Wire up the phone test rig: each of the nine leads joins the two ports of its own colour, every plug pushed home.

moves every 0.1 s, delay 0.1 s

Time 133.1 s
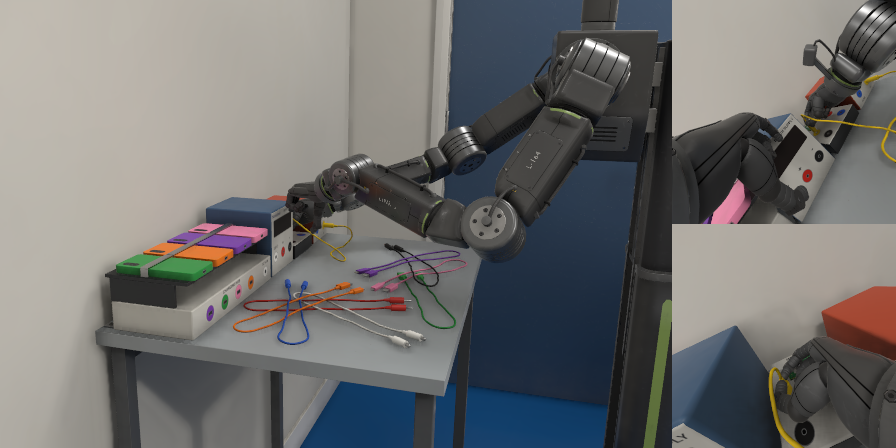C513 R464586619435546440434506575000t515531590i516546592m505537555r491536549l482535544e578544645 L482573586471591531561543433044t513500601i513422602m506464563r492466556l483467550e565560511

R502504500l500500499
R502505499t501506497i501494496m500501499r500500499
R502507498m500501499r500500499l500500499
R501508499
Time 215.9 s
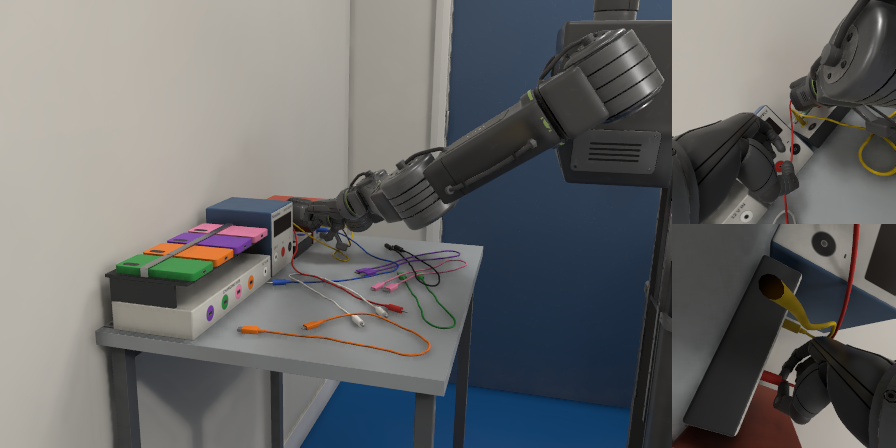C513 R468586638447527581415481451000t512531589i517545593m506537553r492536548l482535543e579546611 L489584593466591524574542448006t514474590i515448591m505464562r492466556l482467550e531540496

R501503500
R502503501
hold
R503503499
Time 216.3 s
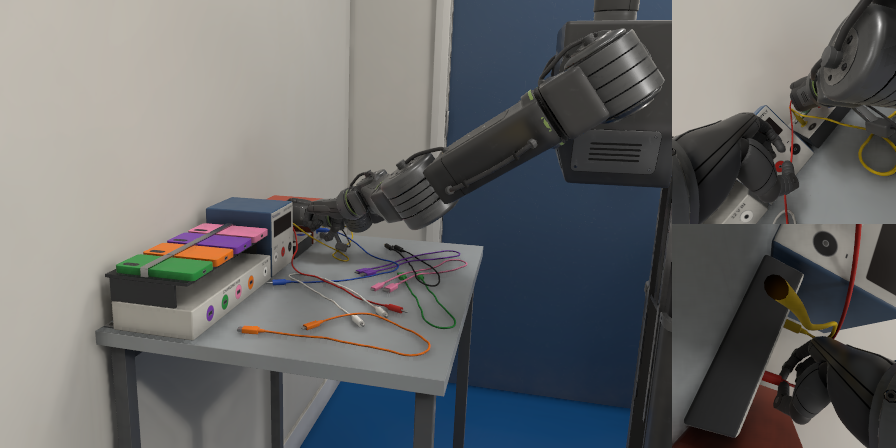C513 R468587638447527581415480451000t512531589i517545593m506537553r492536548l482535543e579545611 L489584593466591525574542448006t514474590i515448591m505464562r492466556l482467550e531540496

R503503498
R502503497
R500503498
hold
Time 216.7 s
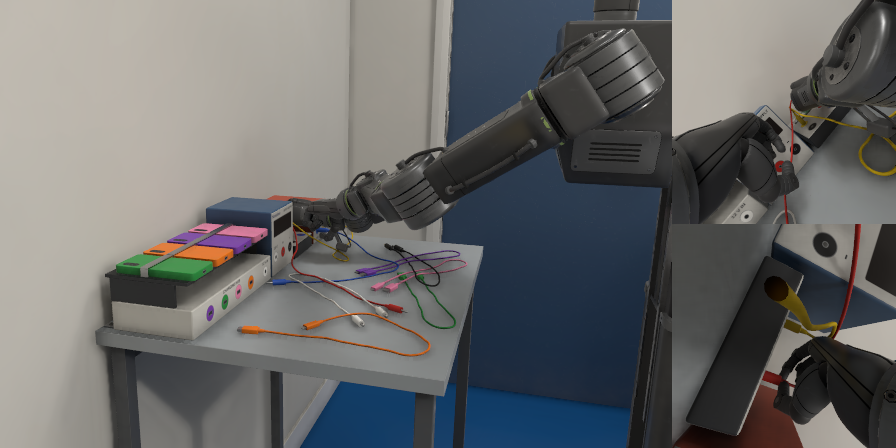C513 R468587638447527581415480451000t512531589i517545593m506537553r492536548l482535543e579546611 L489584593466591524574542448006t514474590i515448591m505464562r492466556l482467550e531540496

hold
R501503499
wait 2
R501501499i500494496m500500501 L503490498e493493498
R501500499t503501500i500499498m500500504r499500501l501499502 L506479498e487486495
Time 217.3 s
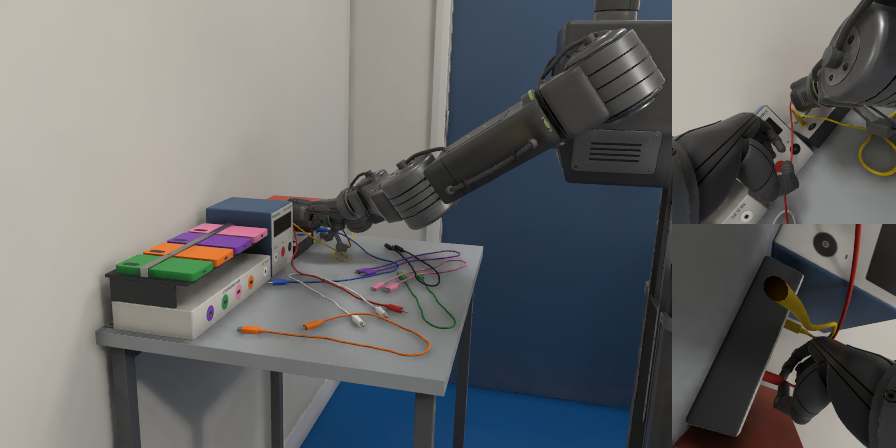C513 R468587638447527581415480451000t512531589i517544593m506537553r492536548l482535543e579546611 L489584593466591525574542448006t514474590i515448591m505464562r492466556l482467550e531540495

R501498499t502497501i499506499m500500506r500498505l501497504 L509464496e483482492
R501496499t503495501i499508499m499500507r500498507l501497505 L512455495e484482492
R501496498t503495501i499508500l500499505 L512457495e487485493
R503494495t503496501m500500504r500499503 L510467496
